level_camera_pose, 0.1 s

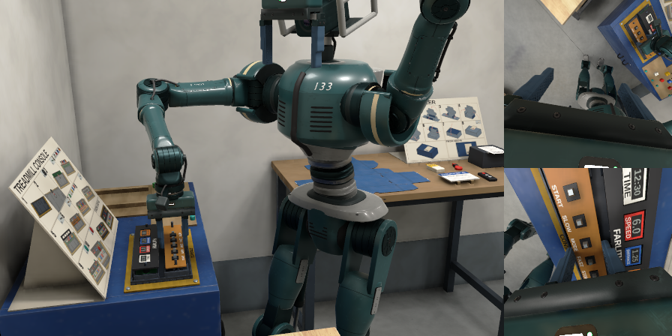R -201 531 1116, 1 100 0, -98 0 -18, 45. L 73 86 974, 0 100 0, -72 0 70, 110. Base. Camera 1472, -1 30 96, 100 2 0
R450633529501600500402500482045 L518522493500600500428500570110 B500500500

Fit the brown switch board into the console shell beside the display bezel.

R450635529500600500402500481042
